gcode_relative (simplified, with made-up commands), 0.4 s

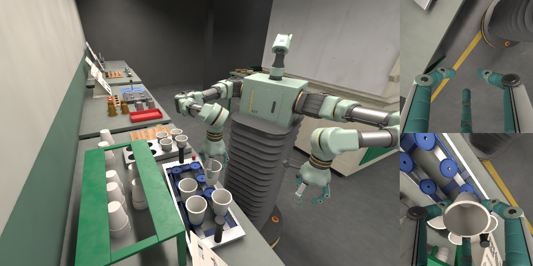R 509 -7 206, 0 0 -100, 7 100 0, 62, tips 0 -38 146, 34 20 147, -34 20 147. L 391 322 192, 0 0 -100, -72 -69 0, 48, tips 0 32 146, 27 -16 147, -28 -16 147. Base. Camera 992 335 708, -66 -57 -49, -66 75 2

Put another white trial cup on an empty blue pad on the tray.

T1 G91 G1 X0.5 Y0.0 Z-50.8 A0.0 B0.0 C0.0 S46.7
